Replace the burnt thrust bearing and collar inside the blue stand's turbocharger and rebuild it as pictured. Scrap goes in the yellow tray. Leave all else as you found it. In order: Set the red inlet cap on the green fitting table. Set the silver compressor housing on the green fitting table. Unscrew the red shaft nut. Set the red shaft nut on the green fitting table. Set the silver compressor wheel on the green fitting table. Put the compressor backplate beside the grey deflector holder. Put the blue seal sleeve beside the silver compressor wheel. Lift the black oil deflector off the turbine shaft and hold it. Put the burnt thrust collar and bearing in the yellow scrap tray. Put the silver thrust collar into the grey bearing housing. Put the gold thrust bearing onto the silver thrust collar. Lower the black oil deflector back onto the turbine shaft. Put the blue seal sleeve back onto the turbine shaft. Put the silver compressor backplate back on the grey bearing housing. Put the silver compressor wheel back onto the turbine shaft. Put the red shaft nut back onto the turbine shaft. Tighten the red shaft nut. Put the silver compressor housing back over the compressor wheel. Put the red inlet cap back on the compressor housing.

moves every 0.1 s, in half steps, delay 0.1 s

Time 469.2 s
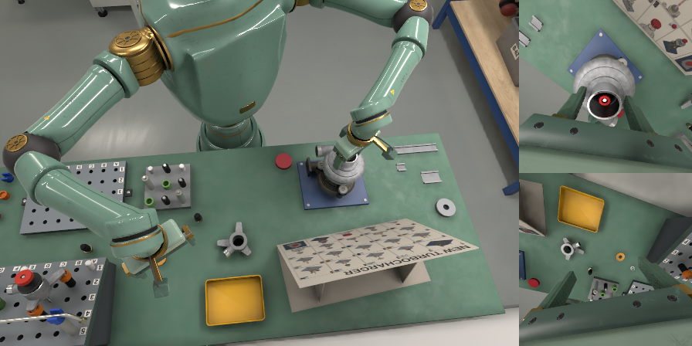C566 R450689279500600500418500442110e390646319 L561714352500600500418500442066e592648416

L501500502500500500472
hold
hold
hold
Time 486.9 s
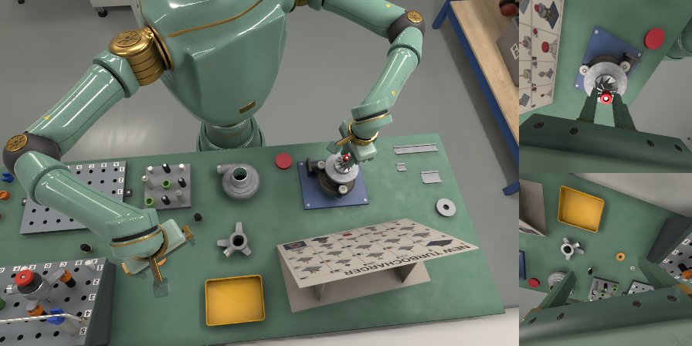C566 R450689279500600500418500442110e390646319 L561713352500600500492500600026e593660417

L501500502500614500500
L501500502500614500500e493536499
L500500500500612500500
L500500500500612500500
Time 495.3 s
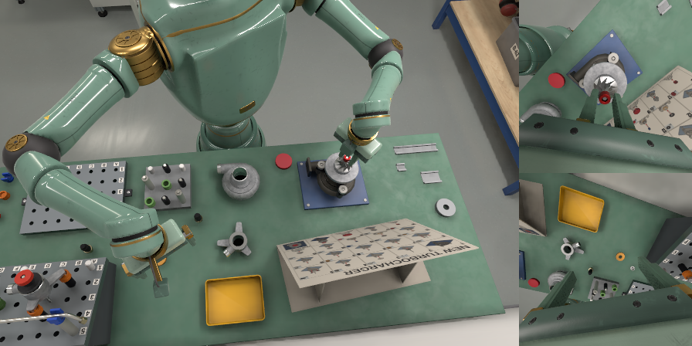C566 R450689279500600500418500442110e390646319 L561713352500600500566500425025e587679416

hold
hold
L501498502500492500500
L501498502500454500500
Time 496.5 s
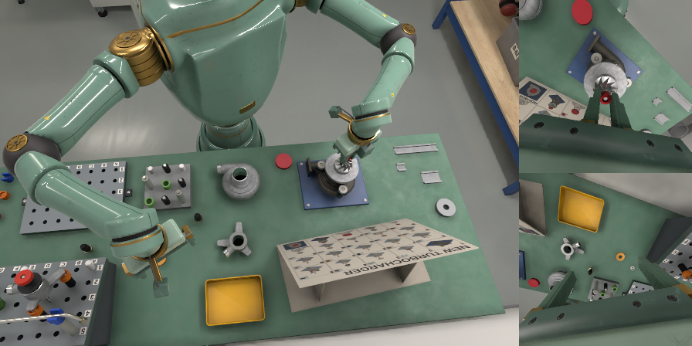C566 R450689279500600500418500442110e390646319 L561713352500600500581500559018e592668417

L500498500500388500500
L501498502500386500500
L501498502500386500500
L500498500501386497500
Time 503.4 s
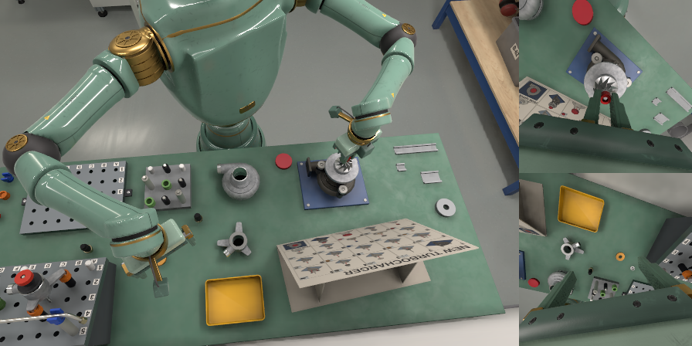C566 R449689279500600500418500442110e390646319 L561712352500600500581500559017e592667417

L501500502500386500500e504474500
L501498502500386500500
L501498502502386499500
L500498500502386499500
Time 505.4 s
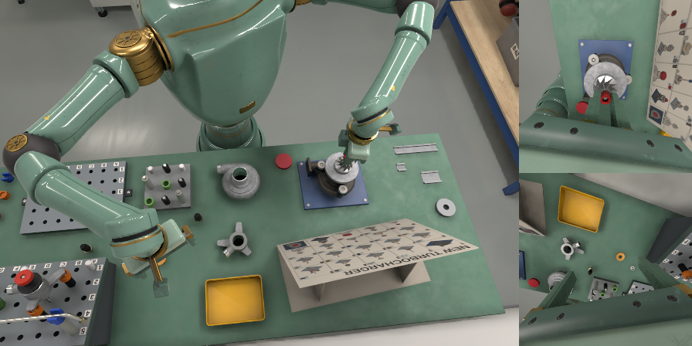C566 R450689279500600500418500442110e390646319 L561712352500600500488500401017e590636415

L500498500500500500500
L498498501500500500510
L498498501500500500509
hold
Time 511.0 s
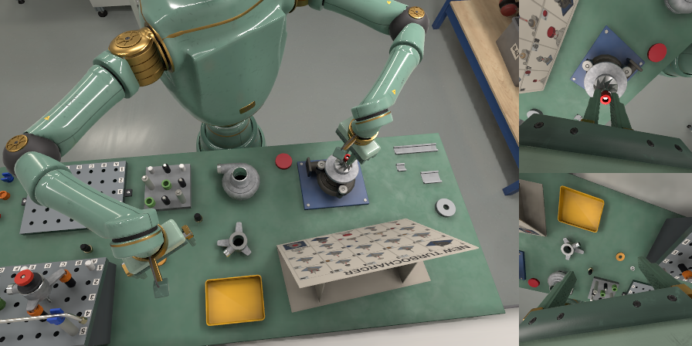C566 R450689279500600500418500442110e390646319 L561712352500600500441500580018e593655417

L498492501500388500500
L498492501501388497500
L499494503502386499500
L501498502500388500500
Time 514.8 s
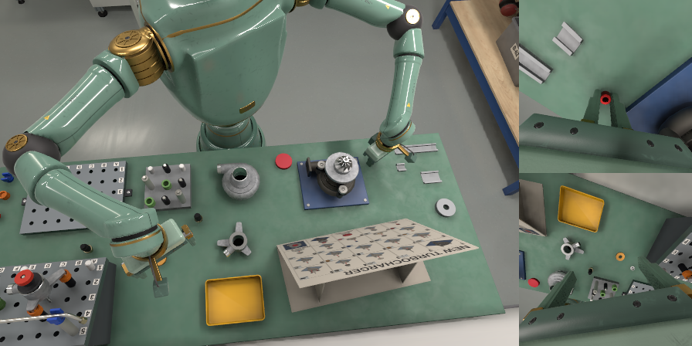C566 R449689279500600500418500442110e390646319 L595756371500600500418500442018e600668435

hold
hold
hold
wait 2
L499476503
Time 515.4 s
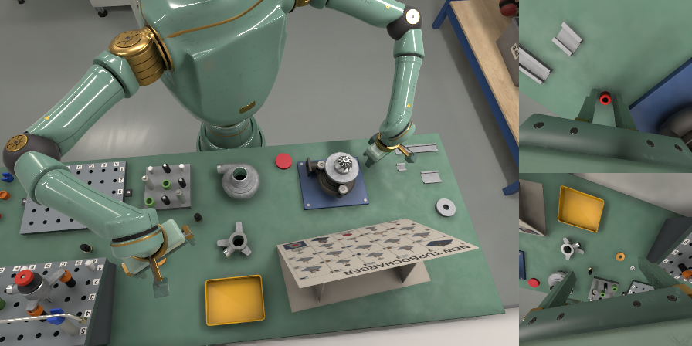C566 R450689279500600500418500442110e390646319 L595756371500600500418500442029e600669435

L498452501
L497424499
L495406498
L491396495
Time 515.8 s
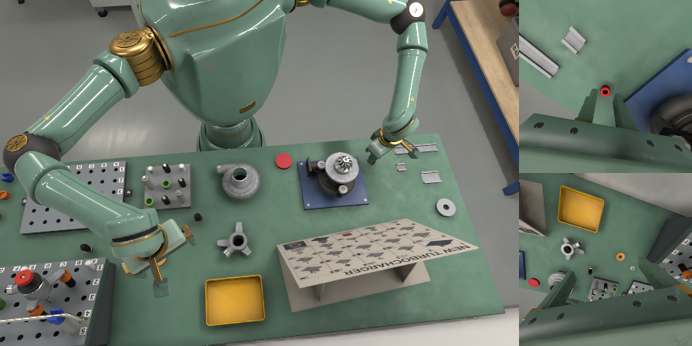C566 R450689279500600500418500442110e390646319 L595747371500600500418500442029e601664437

L486396493
L478396489
L470398484
L458406476
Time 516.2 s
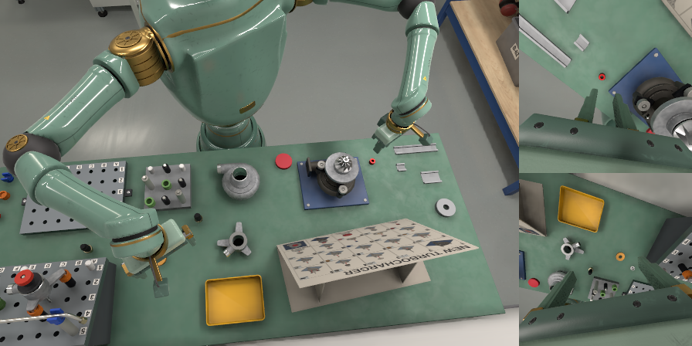C566 R450689279500600500418500442110e390646319 L593725369500600499418500442029e602653439

L447414470
L433428463
L422444459
L414466455
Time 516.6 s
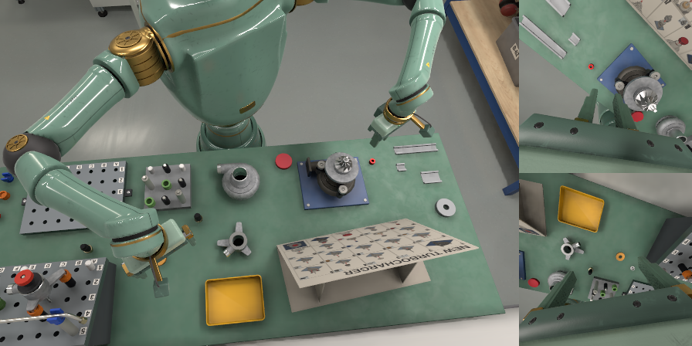C566 R450689279500600500418500442110e390646319 L582707363500600500418500442029e600643433

L414486453
L427512459
L447534470
L470548486
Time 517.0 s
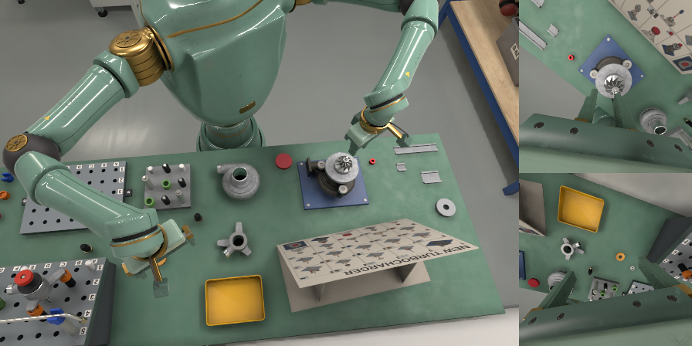C566 R449689279500600500418500442110e390646319 L563705353500600500418500442029e592640417

L490550498
L501538502
L501524502
hold
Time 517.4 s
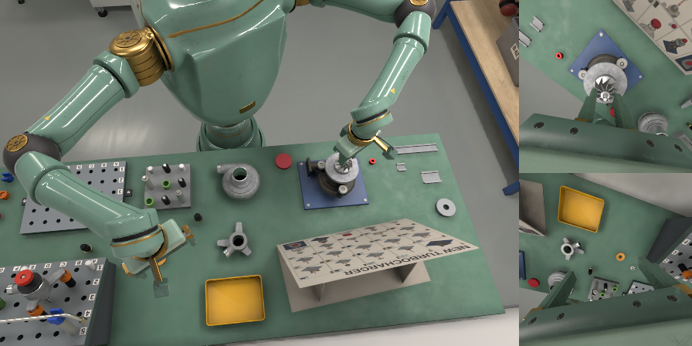C566 R450689279500600500418500442110e390646319 L561714352500600500418500442029e592645416

hold
hold
L501500502500500500478
hold
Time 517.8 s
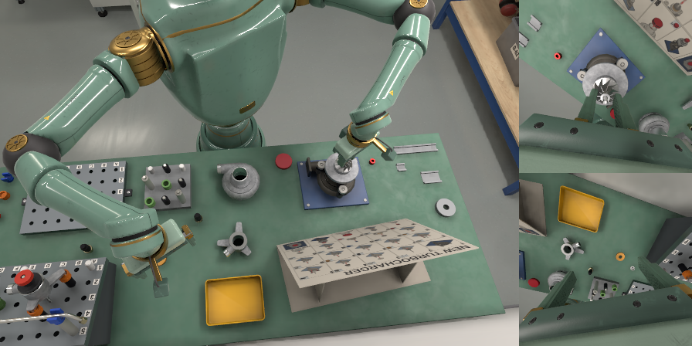C566 R450689279500600500418500442110e390646319 L561715352500600500418500442029e592645416

hold
hold
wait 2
L500480500
L500460500
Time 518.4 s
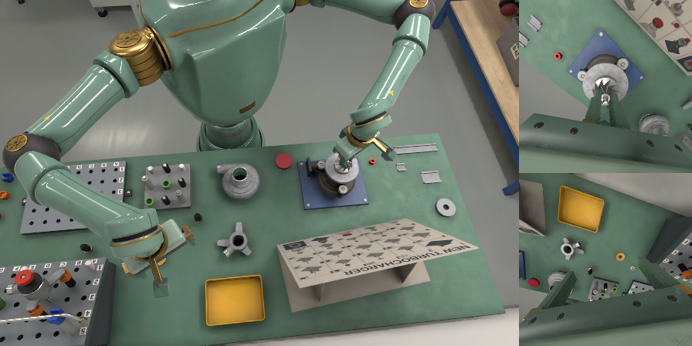C566 R450689279500600500418500442110e390646319 L561715352500600500418500442015e592645416

L498442501
L498434501
L500428500
L497430499
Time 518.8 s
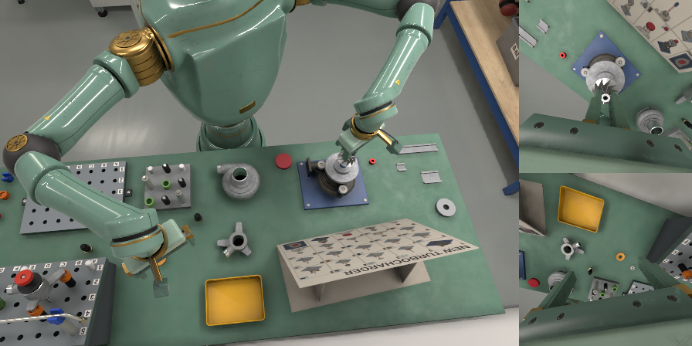C566 R450689279500600500418500442110e390646319 L561704352500600500418500442015e592639417

L480440489
L460454476
L436474460
L420494447
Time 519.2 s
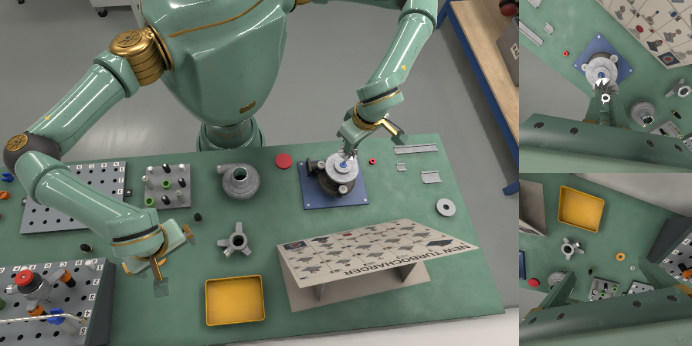C566 R450689280500600500418500442110e390646319 L557692349500600500418500442015e588631414

L414514443
L417530446
L424546451
L430562457
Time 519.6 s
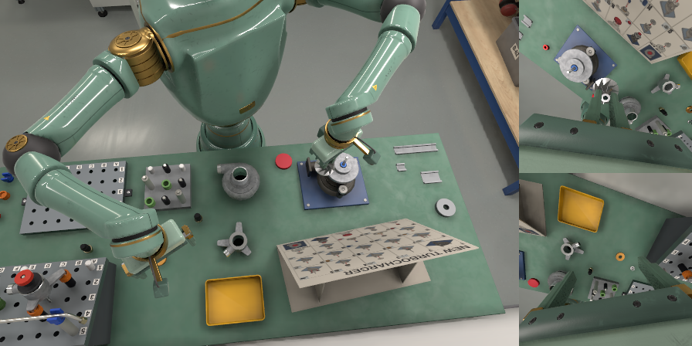C566 R449689279500600500418500442110e390646319 L539694338500600501418501442015e575631400

L442576464
L451588470
L465596478
L473600483
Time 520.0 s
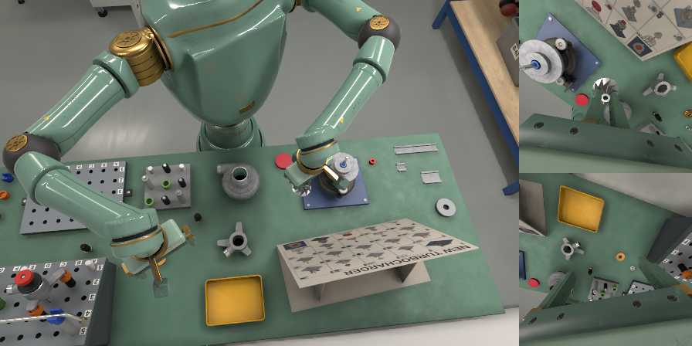C566 R449689279500600500418500442110e390646319 L526709330500600501418500442015e564641390

L483602490
L489604494
L495604498
L498596501e482558499
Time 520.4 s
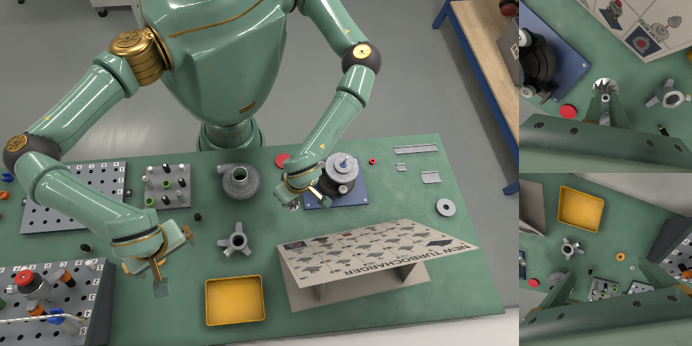C566 R449689279500600500418500442110e390646319 L522731327500600501418500442015e558656386

L501580502e483546501
L501558502
L503540501
L503526501
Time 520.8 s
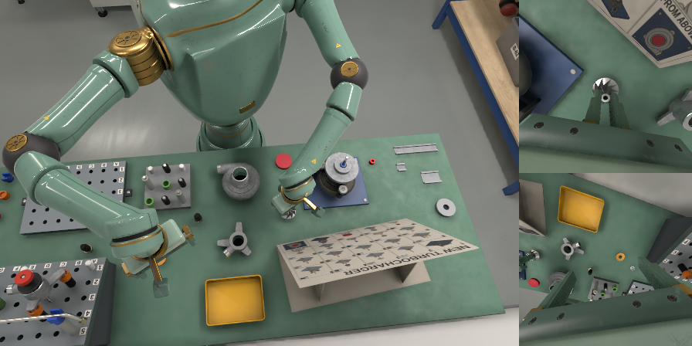C566 R449689279500600500418500442110e390646319 L521748326499600501418500442015e554666386

L501512502
hold
hold
L501502502500500500513
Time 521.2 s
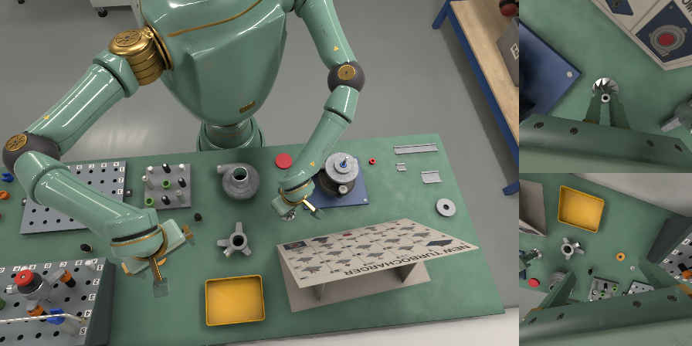C566 R449689279500600500418500442110e390646319 L522751326500600500418500442015e553669386

L501500502
hold
hold
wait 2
L500476500
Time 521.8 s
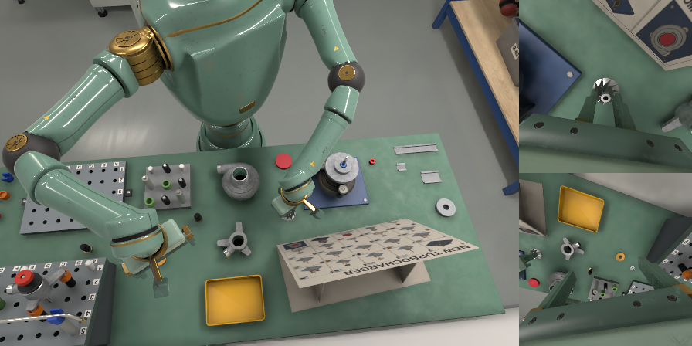C566 R449689279500600500418500442110e390646319 L522751326500600500418500442028e554669386

L501452502
L503424503
L507406506
L513396510
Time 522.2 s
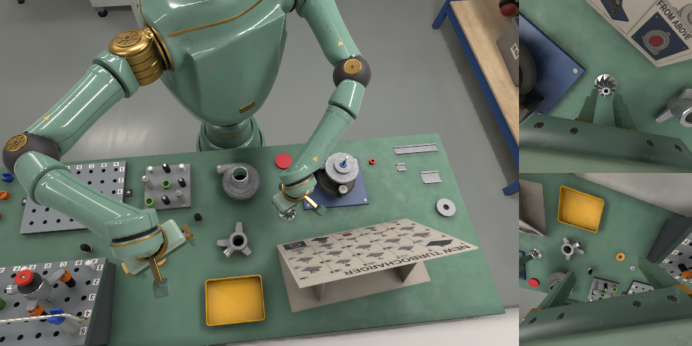C566 R449689279500600500418500442110e390646319 L522742327500600500418500442028e557663386

L521396515
L531400522
L542406528502500499539
L557418537e552438541
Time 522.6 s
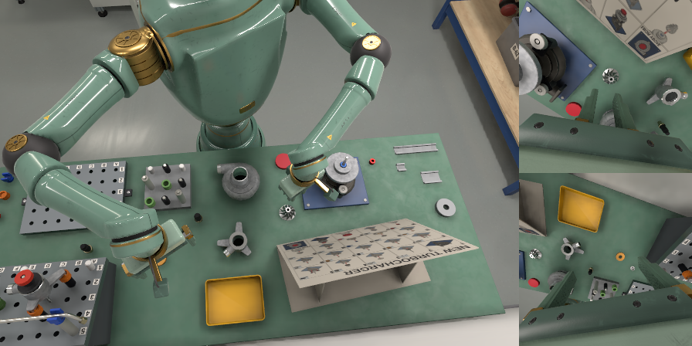C566 R449689279500600500418500442110e390646319 L526720329500600499418499442028e565648389

L568432543e558446552
L577448550
L583462554
L586478557
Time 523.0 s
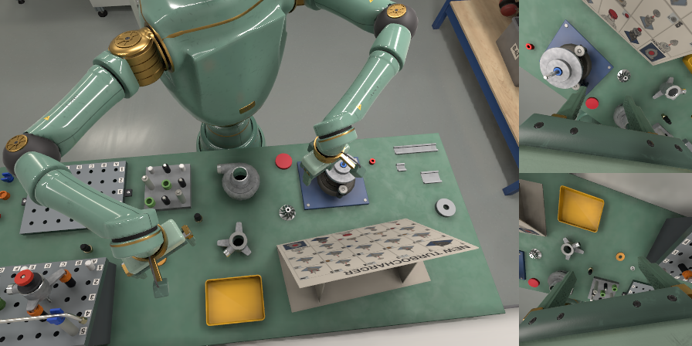C566 R449689279500600500418500442110e390646319 L540705338500600499418500442067e577637400

L587494559
L573516550
L554538536
L530562520
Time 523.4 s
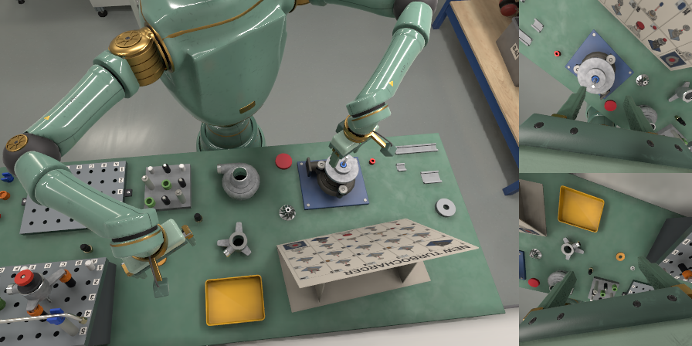C566 R450689279500600500418500442110e390646319 L557704349500600500418500442067e589637414

L510576509
L501574502500500500500
L498562501
L499544503
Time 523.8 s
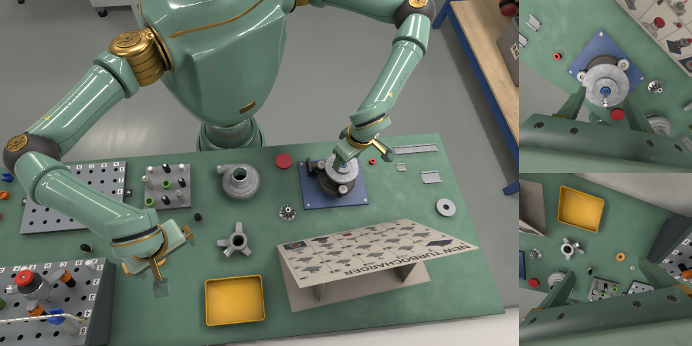C566 R450689279500600500418500442110e390646319 L561718352500600500418500442067e591645415

L501526502
L500510500
hold
hold
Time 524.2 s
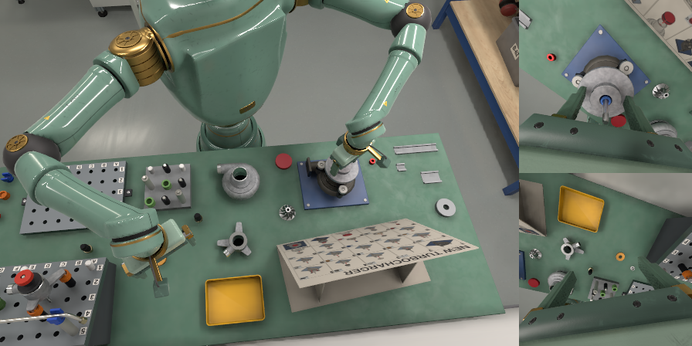C566 R450689279500600500418500442110e390646319 L561725352500600500418500442067e591649414

L501498502500500500472
hold
hold
hold
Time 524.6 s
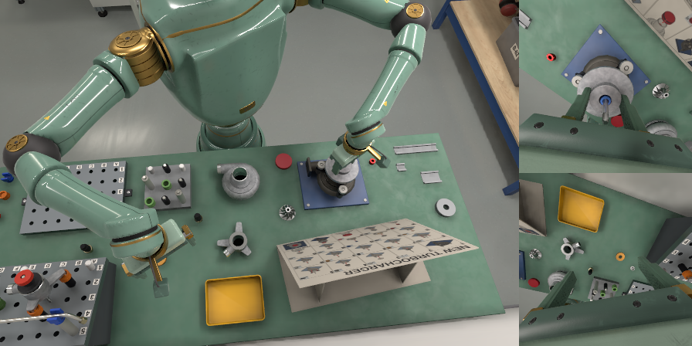C566 R450689279500600500418500442110e390646319 L561725352500600500418500442051e591649414

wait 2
L500492500497500503500
L501484502496500506500
L501478502498500501500
L498476501502500495500
L497464499
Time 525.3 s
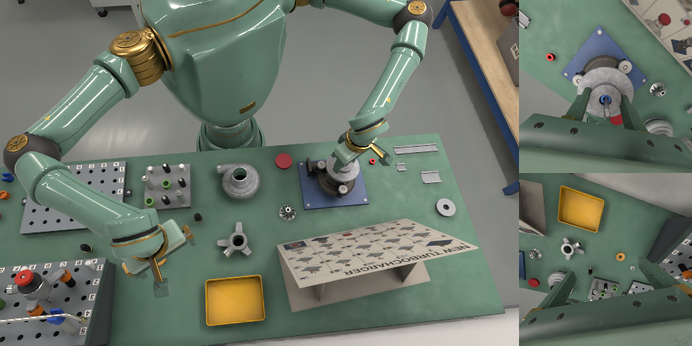C566 R450689279500600500418500442110e390646319 L561723352498600498418497442051e592648416

L499444498
L498426501
L499416503
L501412502
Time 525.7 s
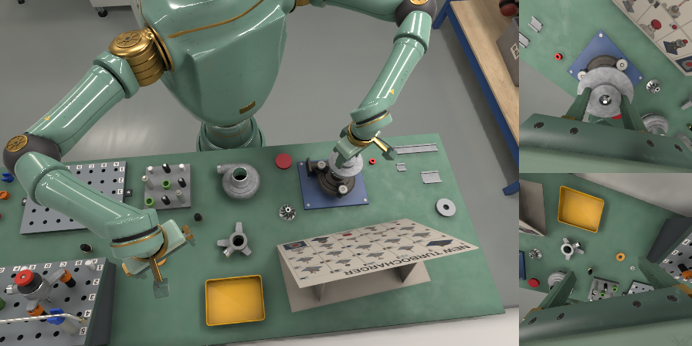C566 R450689279500600500418500442110e390646319 L561712352500600500418500442051e592642416

L504416500
L526430500
L554448499
L584476500
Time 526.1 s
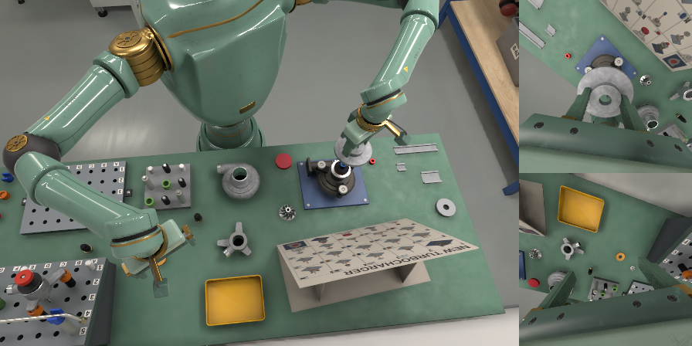C566 R449689279500600500418500442110e390646319 L563695352500600500418500442051e591632419

L604500500
L608526501
L602544501
L589566500
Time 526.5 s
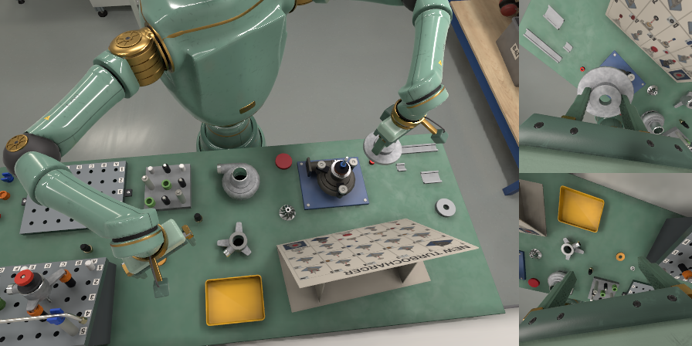C566 R450689279500600500418500442110e390646319 L583695352499600500418500442051e594636423

L575582499
L559596502
L542602502
L529610501
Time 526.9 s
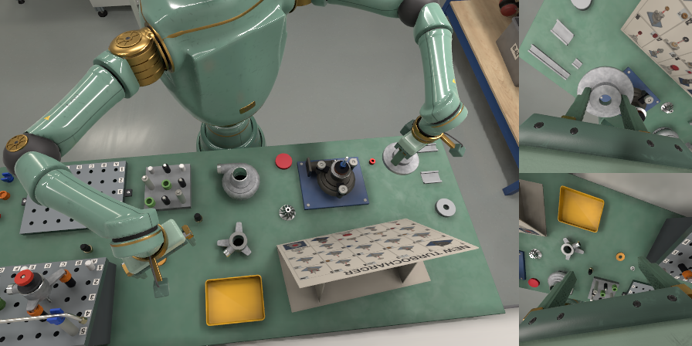C566 R450689279500600500418500442110e390646319 L600711351499600500418500442051e596647423

L519612499
L511610500
L503606501
L499590503e484546483
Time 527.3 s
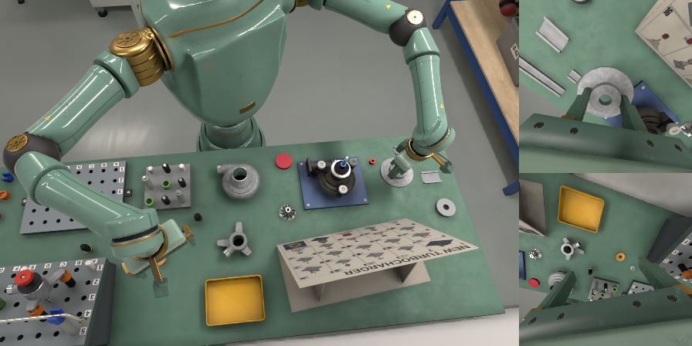C566 R450689279500600500418500442110e390646319 L605735351500600500418500442051e595661421

L498570501
L498546501
L496528500500500500500
L497512499
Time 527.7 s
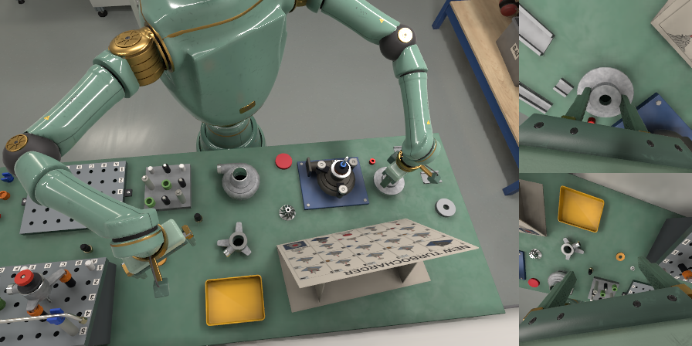C566 R450689279500600500418500442110e390646319 L605751352500600500418500442051e592669418

hold
hold
hold
L498502501500500500516
L498500501
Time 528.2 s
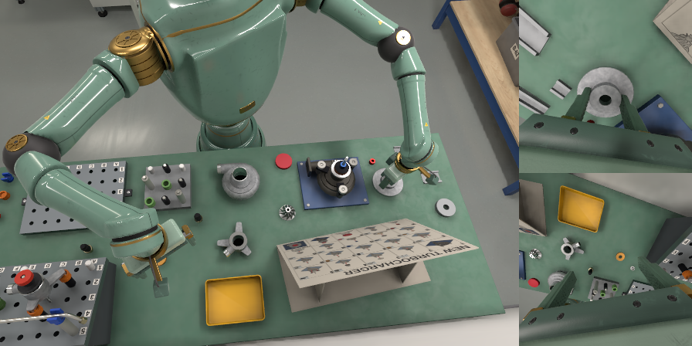C566 R450689279500600500418500442110e390646319 L605752351500600500418500442051e591670417

hold
hold
hold
hold
L500478500
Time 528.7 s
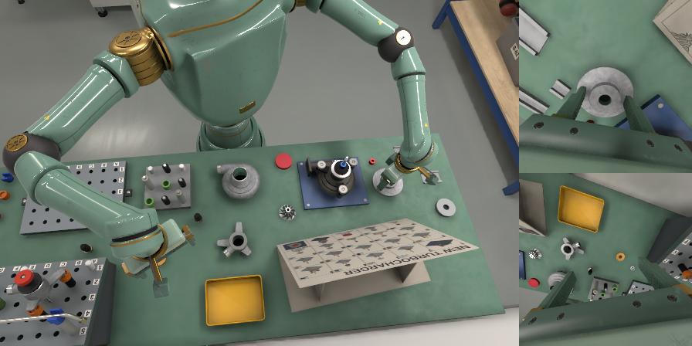C566 R450689279500600500418500442110e390646319 L605752351500600500418500442067e591670417

L500452500
L498424501
L492406501
L487396501
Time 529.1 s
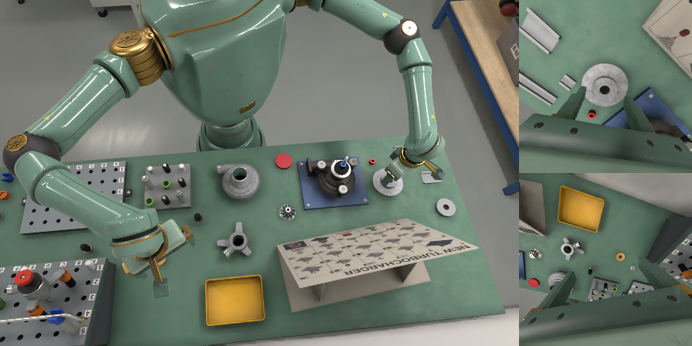C566 R450689279500600500418500442110e390646319 L605741351500600500418500442067e593665419

L478394500e512436512
L468400500e506436510
L455404501501500502463
L440414501
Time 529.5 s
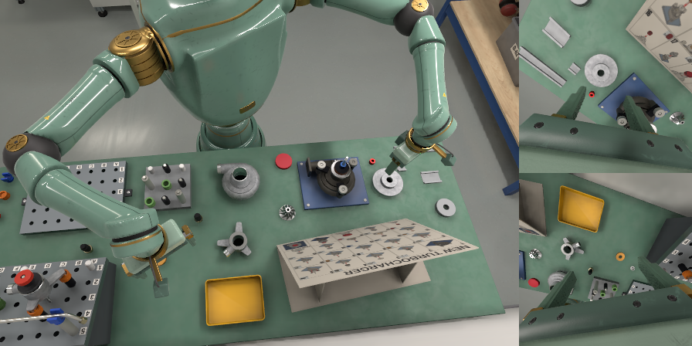C566 R450689279500600500418500442110e390646319 L599719351500600499418500442067e596652423

L425426503
L412442502
L403458501
L397476502
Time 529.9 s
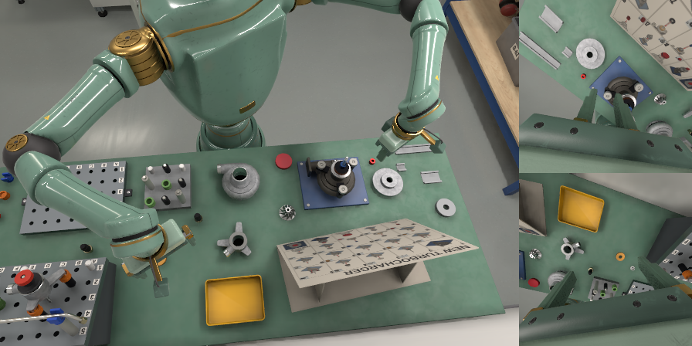C566 R450689279500600500418500442110e390646319 L583705352500600499418500442030e596642423

L397492502
L412514502
L435536501
L466558501
